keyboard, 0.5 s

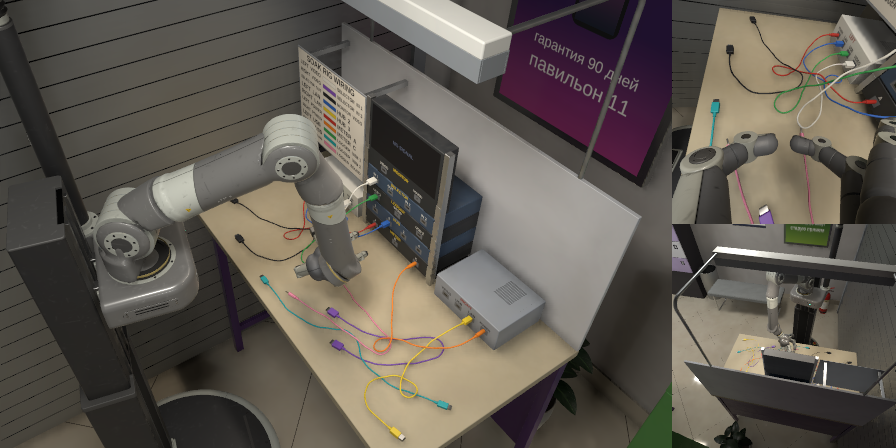R -52 1234 1155, -21 70 69, 91 -13 40, 14, tips 0 -20 158, 30 122 159, 0 17 161, -30 125 157. Camera 1338, 0 69 73, 100 0 0

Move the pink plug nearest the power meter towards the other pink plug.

> d46 f61 w31
